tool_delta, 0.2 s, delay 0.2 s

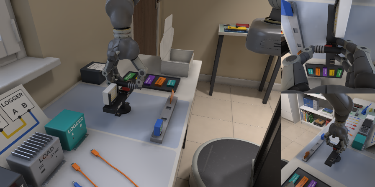R -60 347 684, 2 100 -1, -95 2 32, 77, tips 0 -53 176, 30 34 177, 0 48 179, -30 35 177. Base. Camera 477, 0 50 86, 100 1 0

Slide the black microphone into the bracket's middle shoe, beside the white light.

R500517500500500500485t500510499i500500500m500484498r500500500 B500500500
